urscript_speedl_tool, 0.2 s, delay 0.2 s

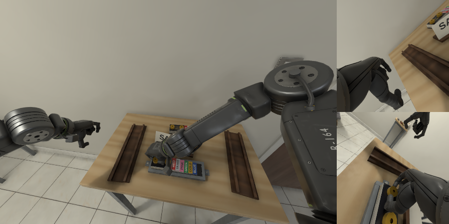R -54 469 239, 0 100 0, -90 0 44, 11, tips 14 22 90, 15 55 91, 6 36 58, -8 34 52, -17 33 47. L -306 374 284, 0 100 1, -15 1 -99, 33, tips 13 -8 91, 13 -70 93, 6 -37 62, -9 -34 56, -18 -32 49. Base. Camera 507, 0 64 77, 100 0 0

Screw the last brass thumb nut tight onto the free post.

speedl(in_tool([0.000, 0.000, 0.000, -0.01, 0.03, 1.91]), a=5) # right
rq_move(255) # right
set_thumb([0.000, 0.000, 0.000]) # right
set_index([0.000, 0.000, 0.000]) # right
set_middle([0.000, 0.000, -0.007]) # right
set_ring([0.000, 0.000, -0.005]) # right
set_little([-0.002, 0.000, -0.006]) # right
speedl(in_tool([0.000, 0.000, 0.000, 0.00, 0.00, 0.00]), a=5) # left
rq_move(150) # left
set_thumb([0.000, 0.000, 0.000]) # left
set_index([0.000, 0.000, 0.000]) # left
set_middle([0.000, 0.000, 0.000]) # left
set_ring([0.000, 0.000, 0.000]) # left
set_little([0.000, 0.000, 0.000]) # left
set_base([0.000, 0.000, 0.00])
